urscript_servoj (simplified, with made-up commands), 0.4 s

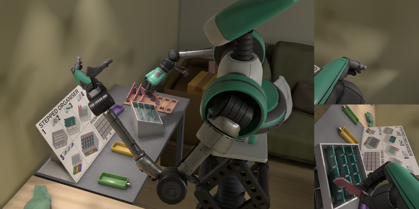R joints -23 65 10 100 104 -47 -86, 414 -398 931, 35 -6 -93, 40 91 10, 0, tips 15 39 124, 24 52 125, 6 53 125, -10 42 56, -22 42 51. L joints 29 24 -5 114 83 -53 71, 500 75 1333, -4 -98 17, -99 7 13, 96, tips 15 12 123, 21 -106 124, 4 -106 125, -13 -107 122, -28 -104 102. Torso joints 377. Base. Camera 41 1158 1920, 18 -82 -55, -98 -22 1
right: servoj([-0.3946, 1.1406, 0.1695, 1.7397, 1.8067, -0.8166, -1.5073])
right: rq_move(255)
right: set_thumb([0.015, 0.039, 0.124])
right: set_index([0.024, 0.052, 0.125])
right: set_middle([0.006, 0.053, 0.125])
right: set_ring([-0.010, 0.042, 0.056])
right: set_little([-0.022, 0.042, 0.051])
left: servoj([0.5079, 0.4229, -0.0885, 1.9811, 1.4423, -0.9193, 1.2452])
left: rq_move(0)
left: set_thumb([0.015, 0.012, 0.123])
left: set_index([0.021, -0.106, 0.124])
left: set_middle([0.004, -0.106, 0.125])
left: set_ring([-0.013, -0.107, 0.122])
left: set_little([-0.028, -0.104, 0.102])
set_torso([0.377])
set_base([0.000, 0.000, 0.0000])

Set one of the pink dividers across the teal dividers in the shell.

right: servoj([-0.1923, 1.1317, 0.0087, 1.7099, 1.8716, -1.0308, -1.7141])
right: set_thumb([0.017, 0.057, 0.116])
right: set_index([0.022, 0.043, 0.122])
right: set_middle([0.006, 0.045, 0.120])
right: set_little([-0.021, 0.041, 0.052])
